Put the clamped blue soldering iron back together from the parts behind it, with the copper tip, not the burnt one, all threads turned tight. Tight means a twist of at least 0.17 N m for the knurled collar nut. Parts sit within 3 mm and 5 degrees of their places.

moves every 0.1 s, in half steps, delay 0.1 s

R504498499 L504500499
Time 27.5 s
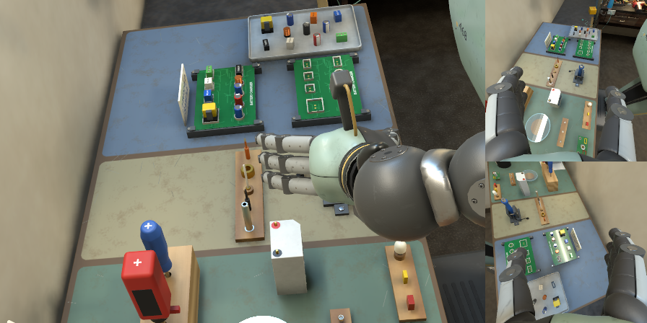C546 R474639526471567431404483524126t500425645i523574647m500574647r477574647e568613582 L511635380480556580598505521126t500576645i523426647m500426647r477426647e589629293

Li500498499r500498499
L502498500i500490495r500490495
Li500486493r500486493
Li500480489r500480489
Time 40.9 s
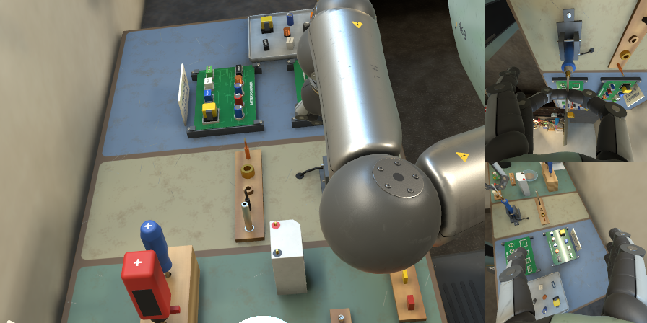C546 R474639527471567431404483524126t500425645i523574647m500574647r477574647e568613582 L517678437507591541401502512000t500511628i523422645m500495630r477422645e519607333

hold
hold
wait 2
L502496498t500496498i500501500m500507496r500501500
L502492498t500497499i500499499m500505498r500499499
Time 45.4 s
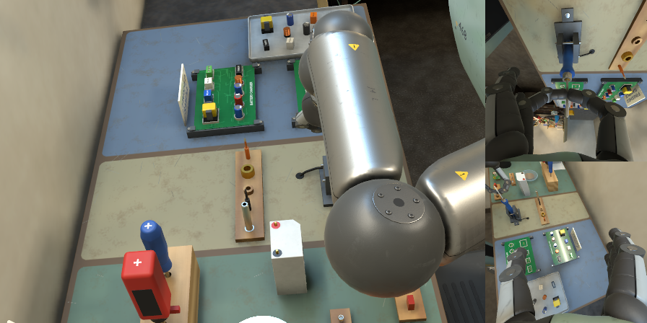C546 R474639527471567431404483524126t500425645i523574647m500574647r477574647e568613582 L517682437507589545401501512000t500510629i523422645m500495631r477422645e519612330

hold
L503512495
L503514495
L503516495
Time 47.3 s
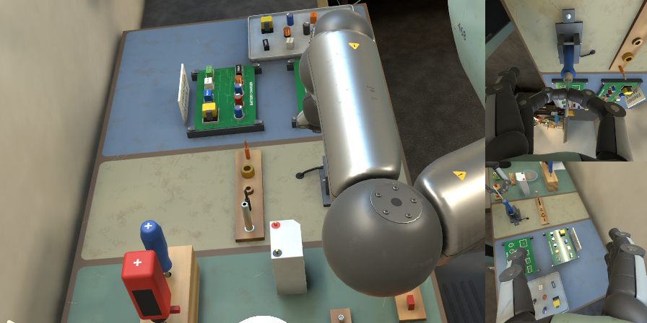C546 R474639526471567431404483524126t500425645i523574647m500574647r477574647e568613582 L517682437507589544401502512000t500510630i523422645m500495632r477423645e519612330

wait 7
Lt500484488m500524479r500499500
Lt500492494m500513491
Lt500501500m500501500r500501500
Lm500499500r500501500
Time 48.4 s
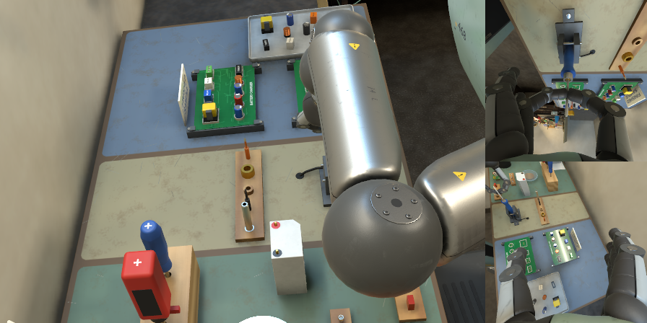C546 R474639526471567431404483524126t500425645i523574647m500574647r477574647e568613582 L517682437507589545401502512000t500510630i523422645m500495632r477422645e519612330

Lt500501500
L502500498t500502500i500498499m500497500r500498499
Lt500502500i500497499m500497500r500496499
Lt500506500i500493497m500493500r500493497
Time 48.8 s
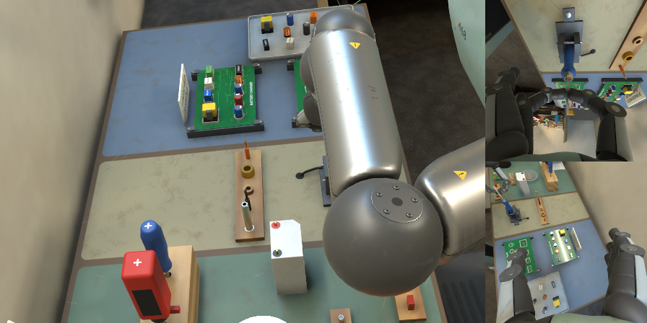C546 R474639527471567431404483524126t500425645i523574647m500574647r477574647e568613582 L517682437507589545401502512000t500511630i523422645m500494632r477423645e519612330

Lt500506499i500487493m500492499r500488494
Lt500504499i500486492r500486492
Lt500501499i500487491r500487491
Li500490492m500499500r500488492
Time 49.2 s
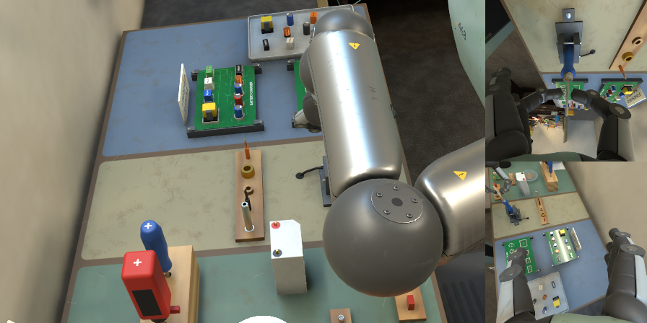C546 R474639527471567431404483524126t500425645i523574647m500574647r477574647e568613582 L517682437507589545401502512012t500517629i523410639m500487631r477412640e519612330

Lt500499500i500493494r500491493
L502484500t500503500i500491493m500497500r500494495
L502458500500496500500t500506501m500494500r500498498
L492440503498492500500i500496497r500496496
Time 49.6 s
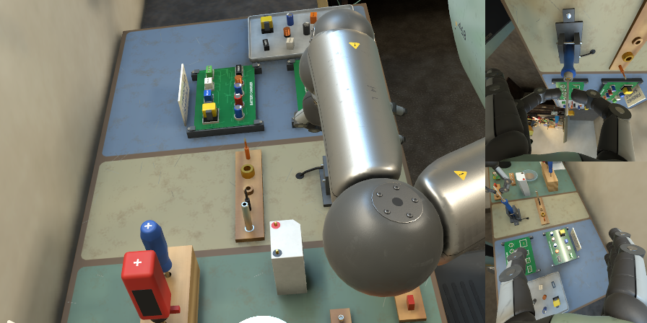C546 R474639526471567431404483524126t500425645i523574647m500574647r477574647e568613582 L517681437507589545401502512014t500517629i523401633m500485631r477401632e519611330

L478432512496488501500t500504500r500496496
L454448525494484499500
L430474539494482499500t500501500
L415502546494482499500i500499499e468484567
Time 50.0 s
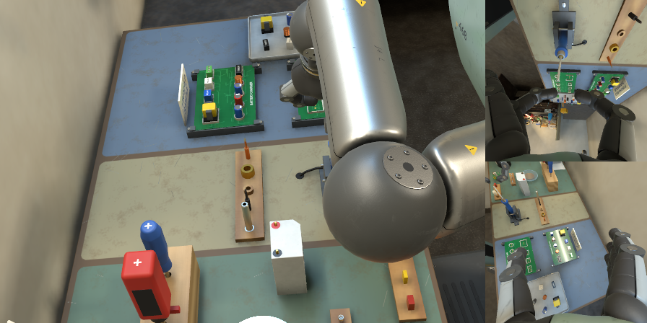C546 R474639526471567431404483524126t500425645i523574647m500574647r477574647e568613582 L512668440503590543400502503024t500522629i523398630m500480631r477401633e519603335

L411522547494480501500
L416538542494478501500r500496496
L420552541496478501500
L429566535496480503500
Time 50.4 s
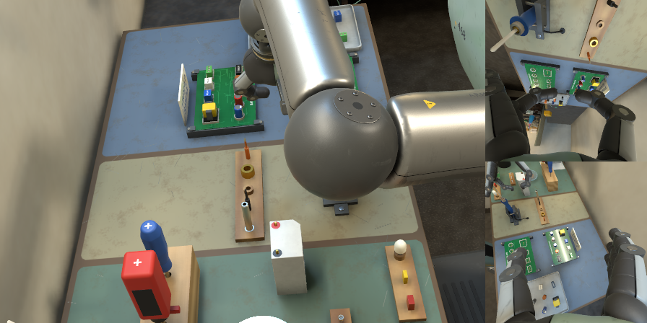C546 R474639527471567431404483524126t500425645i523574647m500574647r477574647e568613582 L492672450498593538401503488025t500522629i523399631m500480631r477402633e512602350

L440578529496480503500
L457582522496480503500r500496496
L474580513496482503500
L489564506498488502500r500494494e489530520
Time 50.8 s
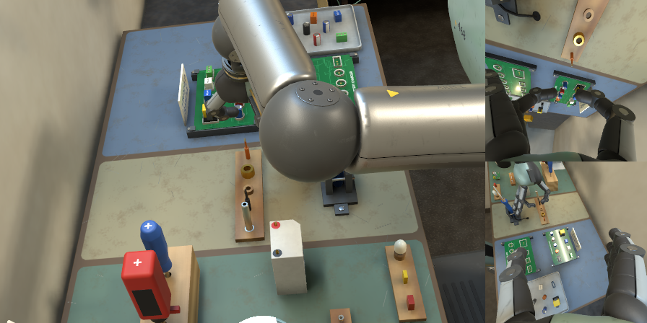C546 R474639527471567431404483524126t500425645i523574647m500574647r477574647e568613582 L479688457492594534404502473025t500522629i523399631m500480631r477402633e506610362

L498542500500492502500
L502524498
L504514497r500496496
hold
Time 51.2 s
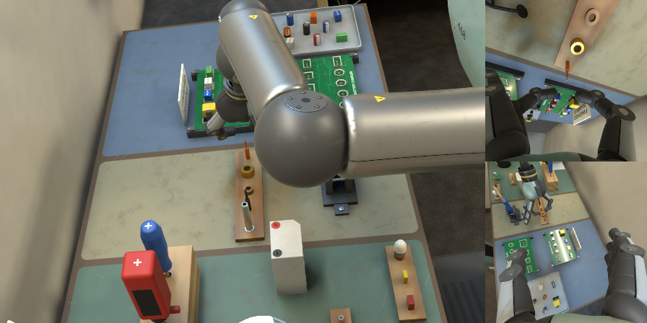C546 R474639526471567431404483524126t500425645i523574647m500574647r477574647e568613582 L477699458489594532406500467025t500522629i523399631m500480631r477401632e504615365

hold
L502500498m500501500
L504514497t500499499m500502499
L504530497t500497499i500500499m500505498r500497498
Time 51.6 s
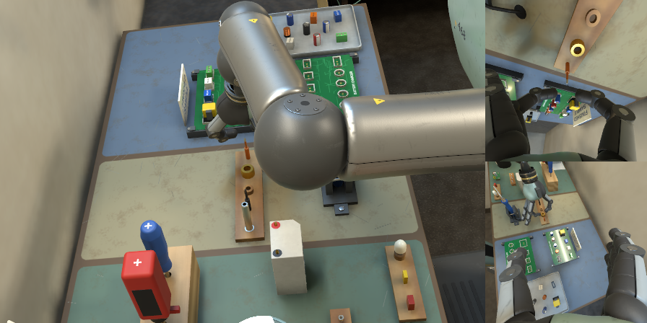C546 R474639527471567431404483524126t500425645i523574647m500574647r477574647e568613582 L477700458489594532406500467025t500522629i523399631m500480631r477402633e504616365

L502544498t500499500i500499499m500501500r500496496
L502550498t500498499i500499499m500503499r500497497
L502540498t500500501i500497497m500499501r500497498
L502528498t500499501i500496496
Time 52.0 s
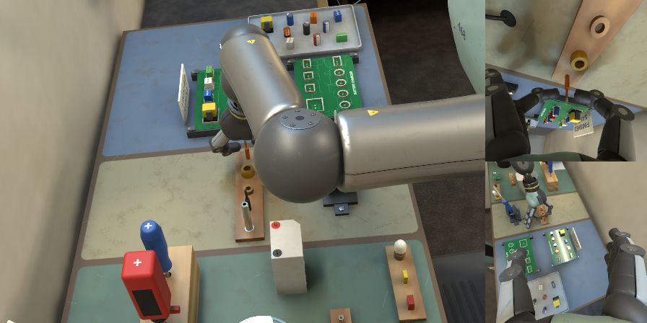C546 R474639527471567431404483524126t500425645i523574647m500574647r477574647e568613582 L477710458489594532406500467020t500521628i523401632m500483630r477399630e503621365

L502514498
hold
Lr500499499
Lt500498500i500497497m500502500r500499499
Lt500495500m500505500
hold
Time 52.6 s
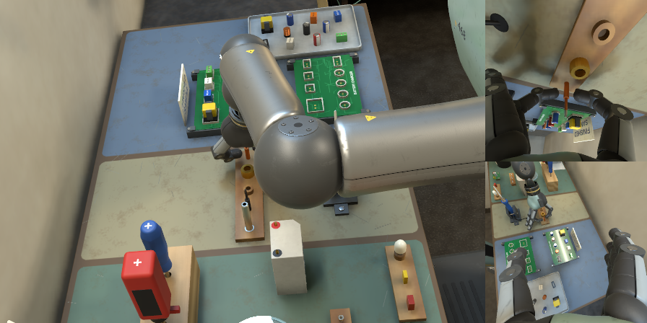C546 R474639527471567431404483524126t500425645i523574647m500574647r477574647e568613582 L477713458489594532406500467020t500520629i523401632m500482631r477399630e503624365

Lt500495500m500505500
Lm500505500
Lt500497500m500505500
Lt500496499m500505500
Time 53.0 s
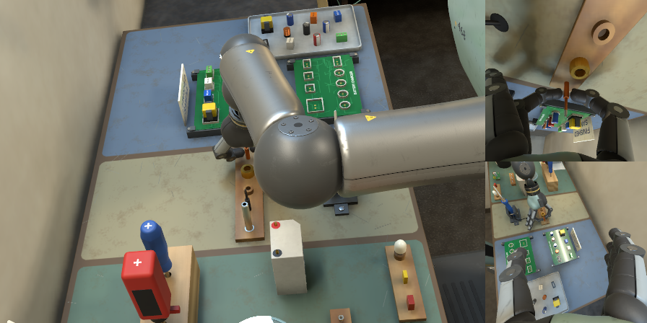C546 R474639527471567431404483524126t500425645i523574647m500574647r477574647e568613582 L477713458489594532406500467009t500515629i523402633m500488631r477399631e503624365

Lt500496499m500505500
Lt500500499m500502499
Lt500499498i500498498m500504497r500501500
Lt500497497i500502501m500507495r500504503
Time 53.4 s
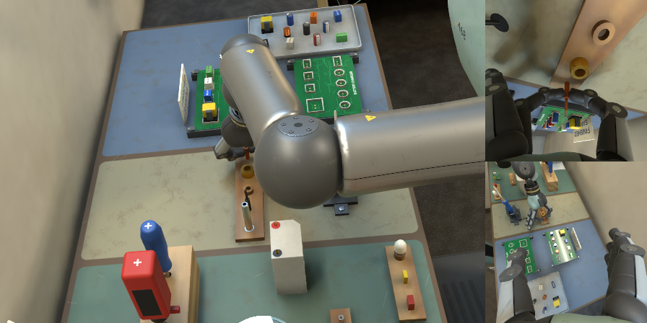C546 R474639527471567431404483524126t500425645i523574647m500574647r477574647e568613582 L477713458489594532406500467004t500513630i523402633m500491632r477399631e503624365

Li500505504r500507505
Lt500495498i500505504m500507496r500506504
Li500503502r500503502
Li500502502m500508496r500501500
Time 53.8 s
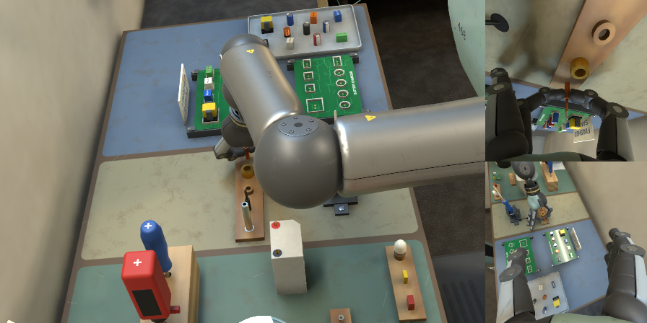C546 R474639527471567431404483524126t500425645i523574647m500574647r477574647e568613582 L477713458489594532406500467003t500513628i523408638m500492630r477410639e503624365

L502494498i500502501r500499499
L502480498i500502501
L502464500498496500500
L508444497496482499500
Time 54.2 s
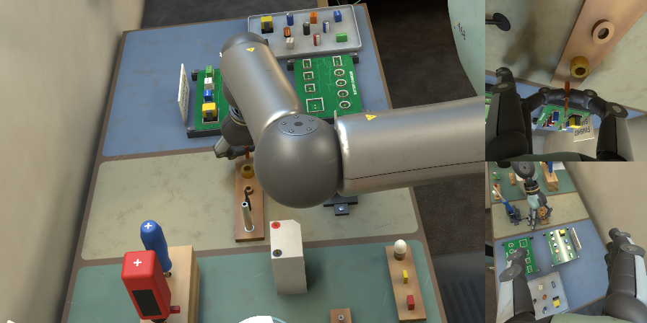C546 R474639527471567431404483524126t500425645i523574647m500574647r477574647e568613582 L477711458489594533406500467003t500512629i523413641m500492630r477415643e503623365

L515430495495466495500
L526426489495452493500e505450517
L539426483495444493500e509442517
L549430477495442495500e516426519
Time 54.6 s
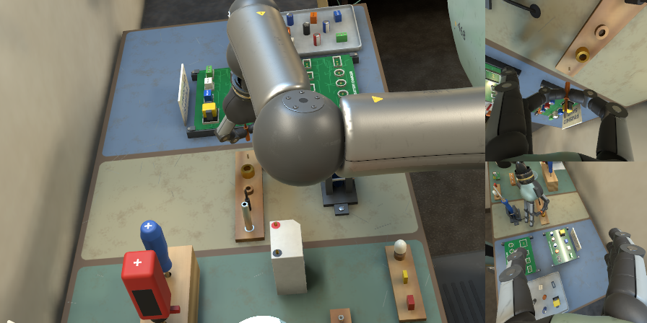C546 R474639527471567431404483524126t500425645i523574647m500574647r477574647e568613582 L479698457485595526416501446003t500512629i523416643m500492630r477416643e504614367

L556434475495440497500e526402522
L560438473495438497500e538390528
L562444470496438499500e546394528
L564444470498438500500e552402527
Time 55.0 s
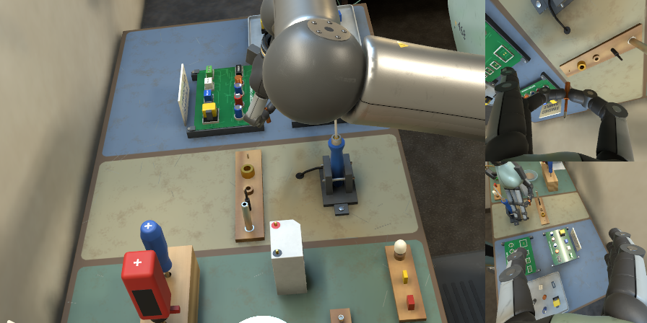C546 R474639526471567431404483524126t500425645i523574647m500574647r477574647e568613582 L490683451478596514447500415003t500512629i523416643m500492630r477416643e510594370

L565448468498440502500e553414525
L567454467499440504500e558420526
L567458467501440506500e553432525
L560468471501448506500e551442521
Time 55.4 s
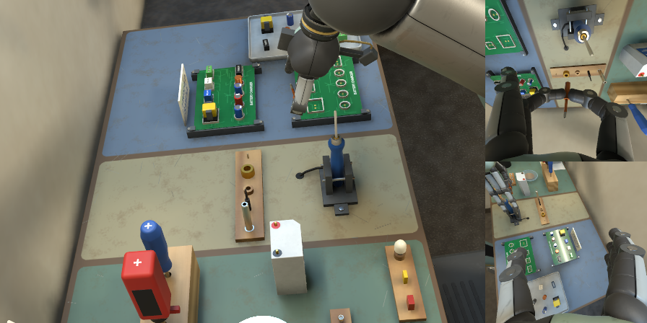C546 R474639526471567431404483524126t500425645i523574647m500574647r477574647e568613582 L504672444471596501491498400003t500512629i523416643m500492630r477416643e522574375

L550480474501458506500e542456521
L539490481501470504500e527476515
L526494485500480502500e510490508
L514498489500488502500t500498499m500506496
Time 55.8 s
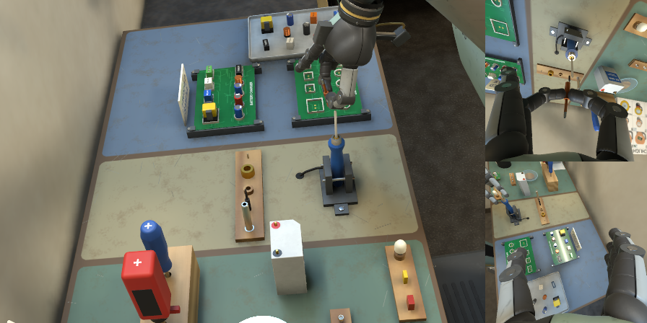C546 R474639527471567431404483524126t500425645i523574647m500574647r477574647e568613582 L514667439468594492523499403003t500512629i523416643m500492630r477416643e531565379

L509500494t500499500i500494496m500504498r500494496
Li500492495r500492495
L504498499i500491494r500491494
hold
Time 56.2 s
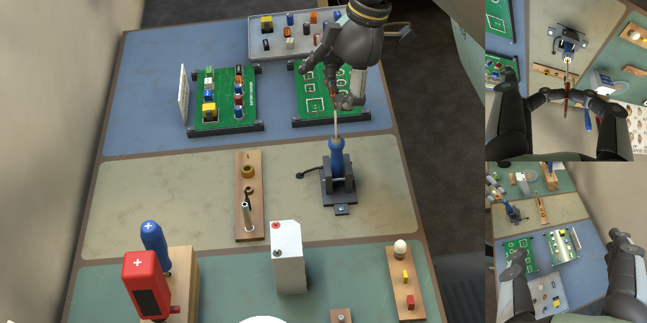C546 R474639527471567431404483524126t500425645i523574647m500574647r477574647e568613582 L516667438467594490528500404003t500513629i523414642m500492630r477414642e532564380

hold
Lt500497498m500505497
L502500498500500502500
L502502500501500506500
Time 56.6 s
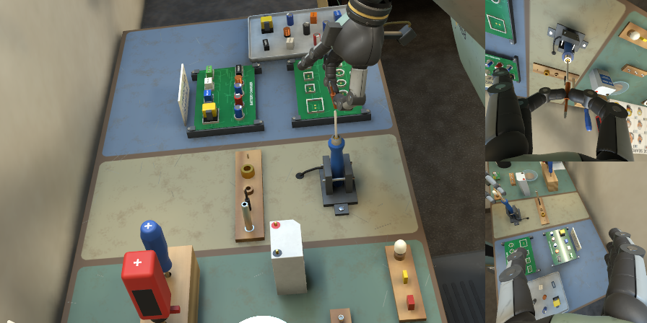C546 R474639527471567431404483524126t500425645i523574647m500574647r477574647e568613582 L516667438467594490528500404003t500513629i523409639m500492630r477409639e532564380

L504502499501500508500t500497499
L504500499501500508500i500498499r500498499
L502500498501498508500t500498499i500498498r500498498
L502502498499500508500i500497498r500498498
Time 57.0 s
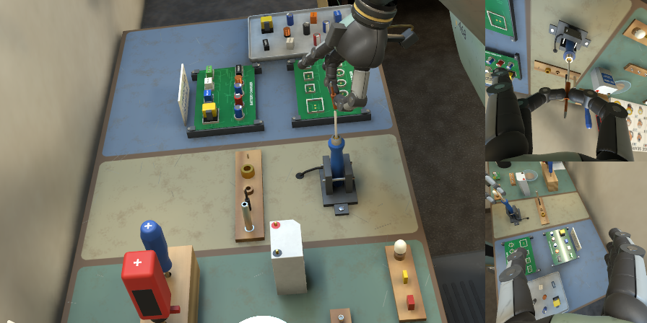C546 R474639527471567431404483524126t500425645i523574647m500574647r477574647e568613582 L516668438462592491528502404003t500512629i523408638m500492630r477408638e532563381

L502502498499500508500i500498499r500499499
L504502497501500508500i500501500m500504498r500502501
L504502497i500500499r500504502
L502502498500500502500i500501500
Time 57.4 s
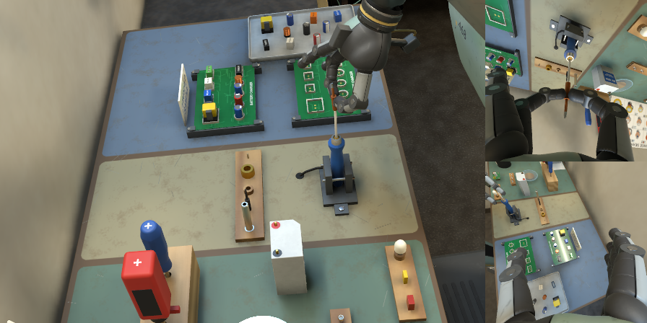C546 R474639527471567431404483524126t500425645i523574647m500574647r477574647e568613582 L516668438457590491528504404003t500513629i523408638m500492630r477408638e533563384

Li500504502r500502501
hold
hold
Lm500505497r500501501
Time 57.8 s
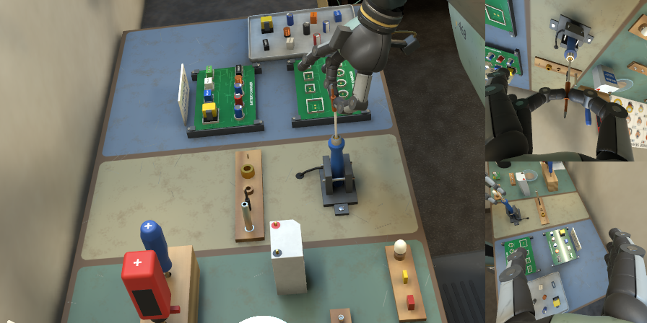C546 R474639527471567431404483524126t500425645i523574647m500574647r477574647e568613582 L516669438457590491528504404003t500513629i523411639m500492630r477411639e533563384

Li500501501r500502501e482516501
Li500502501e463534499
Lt500497499i500502502r500502501e457544498
Le460542501
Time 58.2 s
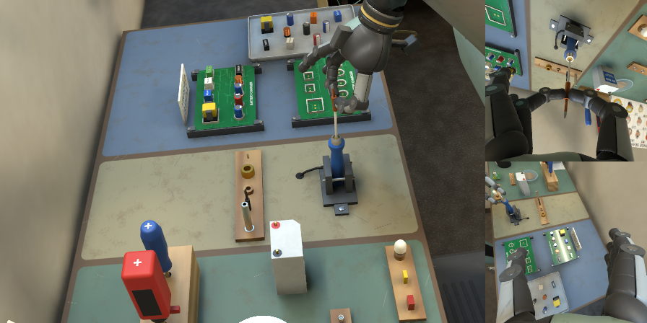C546 R474639527471567431404483524126t500425645i523574647m500574647r477574647e568613582 L516669438457590491528504404003t500513629i523413640m500492630r477413640e529566384

Le472532503
hold
L506500499e505496505
L506502499e503496506
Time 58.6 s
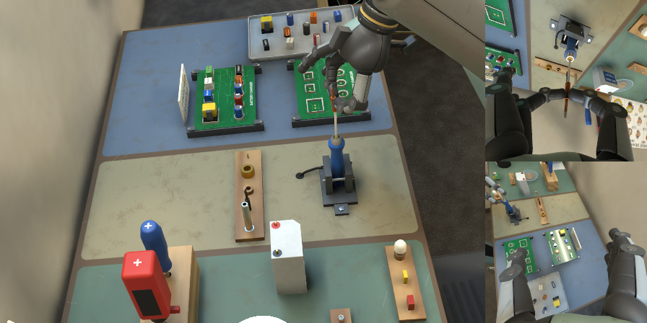C546 R474639527471567431404483524126t500425645i523574647m500574647r477574647e568613582 L516669438457590491528504404003t500512629i523414641m500492630r477414641e523573383

L504506497e491510506
L502508498500504500500e489510498
L502508498502510498500e500500490
L504510497502514498500e505494485
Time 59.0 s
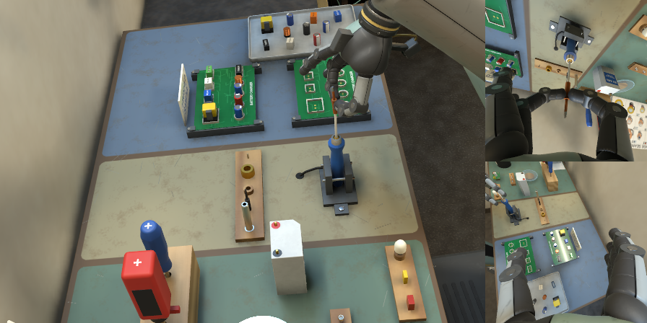C546 R474639527471567431404483524126t500425645i523574647m500574647r477574647e568613582 L516670438457590492526504403003t500512629i523414641m500492630r477414641e523573384

L506510497501514496500e505494485
L504508497501514496500e503496485
L502508498501514496500e503496485
L502510498500510498500e507494493
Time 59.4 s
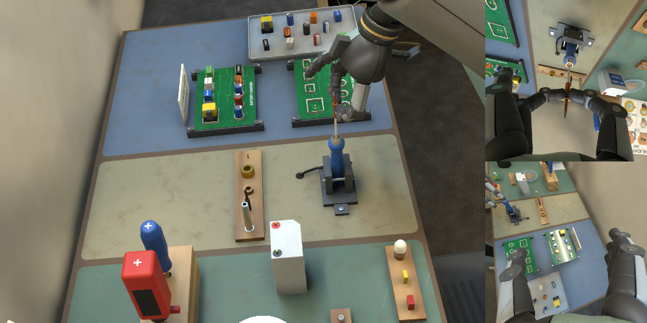C546 R474639527471567431404483524126t500425645i523574647m500574647r477574647e568613582 L517672438459591498515504401003t500512629i523414641m500492630r477414641e524572380

L502510498e509492502
L504508499e510490508
L504508499e508490509
L502506498e503496506
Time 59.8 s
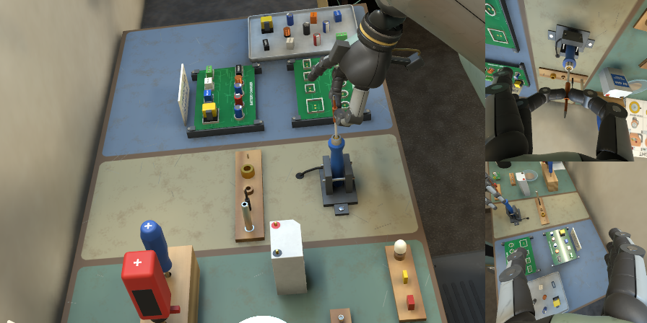C546 R474639527471567431404483524126t500425645i523574647m500574647r477574647e568613582 L517675438460591498512504401003t500512629i523414641m500492630r477414641e526570380

Le500498500
hold
Lt500498499i500499499m500504498
Lr500499500
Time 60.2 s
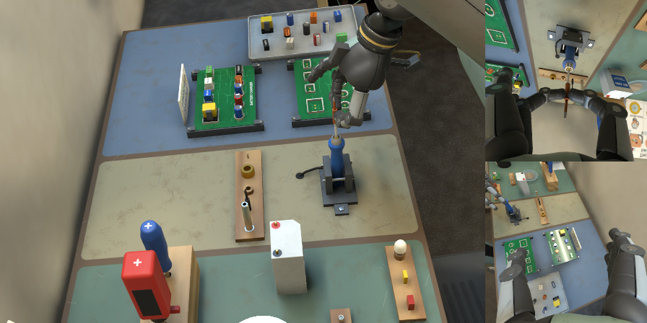C546 R474639527471567431404483524126t500425645i523574647m500574647r477574647e568613582 L517675438460591499512504401003t500512629i523414641m500492630r477414641e526569381

Lt500499499m500501499
Lt500501500i500500501m500499500r500501500
Lr500501500
Lt500501500m500499500
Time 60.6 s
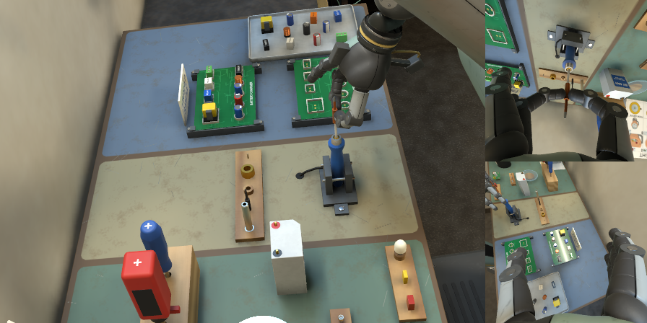C546 R474639527471567431404483524126t500425645i523574647m500574647r477574647e568613582 L517675438460591498512504401004t500513629i523412641m500491630r477414641e526569381

Lt500502500i500501500m500499500
Lt500504500i500498499m500497500
Lt500505500m500496500
Lt500503500i500494496m500495500r500495497
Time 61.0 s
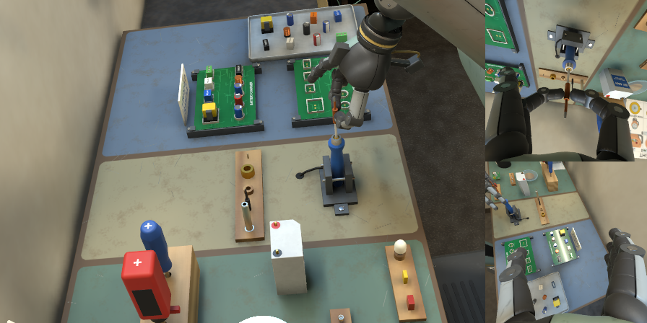C546 R474639527471567431404483524126t500425645i523574647m500574647r477574647e568613582 L517675438460592499512504401008t500515629i523415642m500489631r477414641e526569381

Lt500501500i500488491r500491494
L504496499t500499500i500490493m500498500r500490493
L502482498502498500500t500502500i500491493m500496500r500491494
L497464494502494498500t500506500i500495496m500493500r500494496
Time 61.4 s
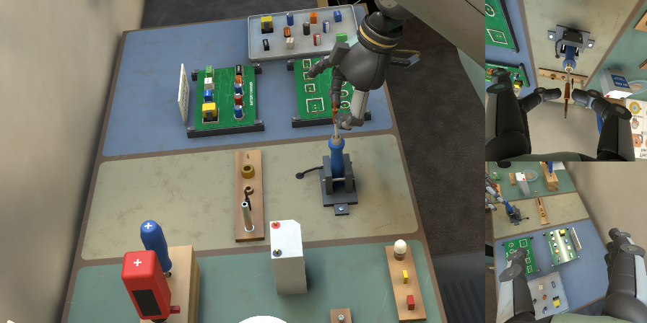C546 R474639527471567431404483524126t500425645i523574647m500574647r477574647e568613582 L517675438460592498512504401014t500517629i523407637m500485631r477406635e527569381

L477458484501486496500i500496497m500493500r500495496e518484466
L454466470501478496500i500495496r500496497e526478465
L434484461501474496500i500496497e514492465
L421502456501470494500i500496496e490514469
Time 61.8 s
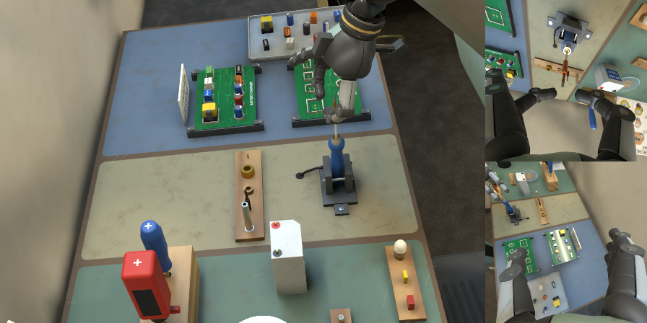C546 R474639526471567431404483524126t500425645i523574647m500574647r477574647e568613582 L510667434463593495525505403026t500522629i523402634m500478631r477398630e531565374

L418522452501468494500t500501500i500496496e474528478
L422536453501470496500e467534488
L429548458501470496500i500498498e463540497
L436554461499468496500i500495496
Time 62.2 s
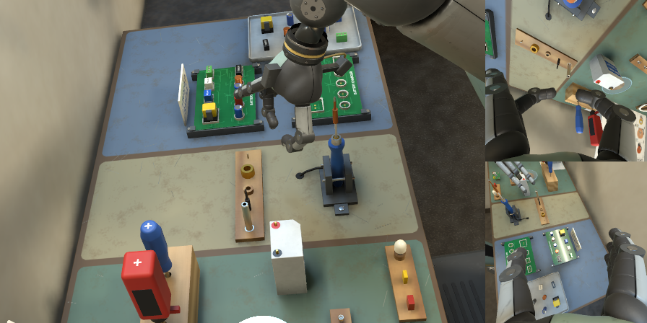C546 R474639527471567431404483524126t500425645i523574647m500574647r477574647e568613582 L492674424470595488547503412028t500523629i523402633m500478631r477398629e526570368

L442562464500468498500
L448568469500470498500
L461564477498474498500
L474556482498480500500i500498498
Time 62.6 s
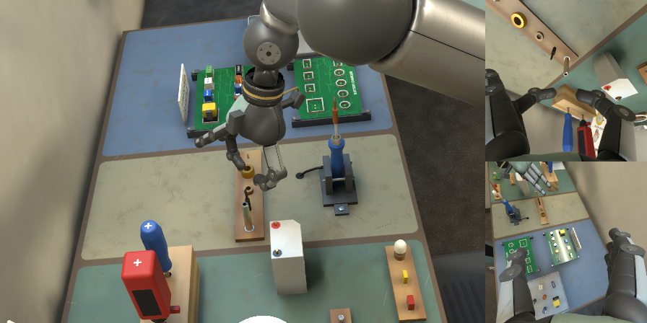C546 R474639527471567431404483524126t500425645i523574647m500574647r477574647e568613582 L479688417476595480566501425028t500523629i523399631m500478631r477398629e518581369

L488542490500486500500e481526518
L497526496500492500500e488516514
L502514500i500498498
L504508499i500497497
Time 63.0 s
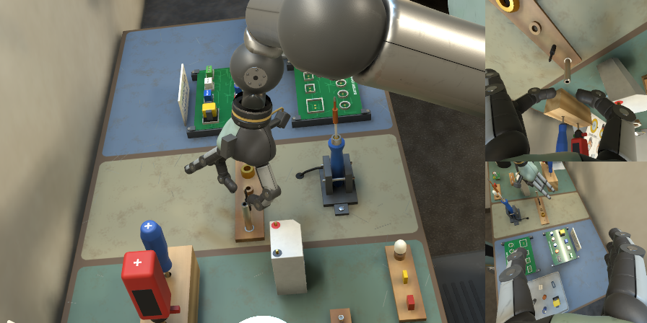C546 R474639527471567431404483524126t500425645i523574647m500574647r477574647e568613582 L477696415479595477573500431028t500523629i523399631m500478631r477398629e513587373

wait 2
L502498498
hold
L502500498t500499500i500498498m500501500
L502510498t500499499m500502499
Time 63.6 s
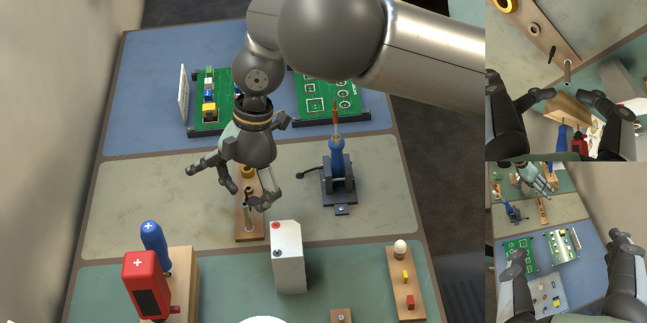C546 R474639527471567431404483524126t500425645i523574647m500574647r477574647e568613582 L477697415479595477572500431028t500523629i523399631m500478631r477398629e513588373

L501522496t500497499i500501500m500506498r500502502
L502530498t500500499i500498498m500501500r500500499
L502534498t500498499m500503499r500501500
L502530500t500500501m500499501r500498498
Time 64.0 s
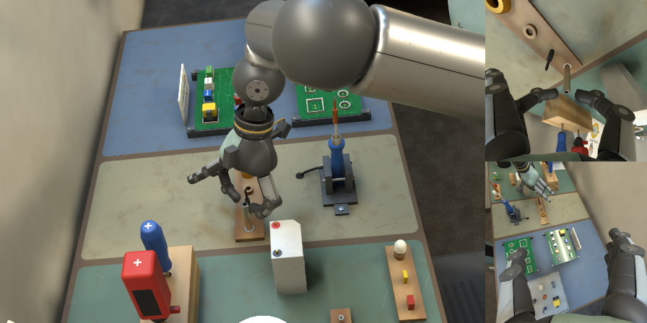C546 R474639527471567431404483524126t500425645i523574647m500574647r477574647e568613582 L477702415479595477572500431023t500522628i523402633m500481630r477399631e511591373

L502522500m500499501r500498498
L502510498r500498498
Li500496496r500497497
Lr500497498
